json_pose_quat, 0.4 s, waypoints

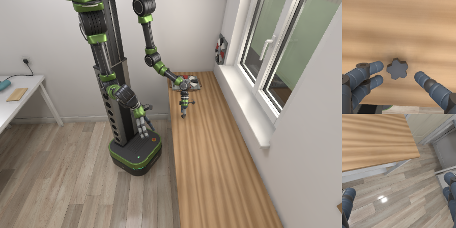R 548 -397 355, 66 -25 -71, 26 -81 53, 126, tips 0 -75 146, 12 74 147, -12 74 147. L 488 133 48, 0 0 -100, 55 -84 0, 46, tips 0 32 146, 12 -31 147, -12 -31 147. Base. Camera 988 -907 1092, -38 63 -67, 85 53 1
{"right": {"position": [0.548, -0.397, 0.355], "rotation": [0.218, 0.896, 0.224, 0.316], "gripper": 0.126, "thumb": [0.000, -0.075, 0.146], "index": [0.012, 0.074, 0.147], "middle": [-0.012, 0.074, 0.147]}, "left": {"position": [0.488, 0.133, 0.048], "rotation": [0.001, -0.958, -0.285, 0.001], "gripper": 0.046, "thumb": [0.000, 0.032, 0.146], "index": [0.012, -0.031, 0.147], "middle": [-0.012, -0.031, 0.147]}, "base": [0.000, 0.000, 0.000]}

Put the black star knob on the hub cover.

{"right": {"rotation": [0.218, 0.896, 0.224, 0.315]}, "left": {"position": [0.488, 0.133, 0.028], "rotation": [0.002, -0.958, -0.286, 0.001], "gripper": 0.021, "thumb": [0.000, 0.020, 0.146], "index": [0.012, -0.019, 0.147], "middle": [-0.012, -0.019, 0.147]}}
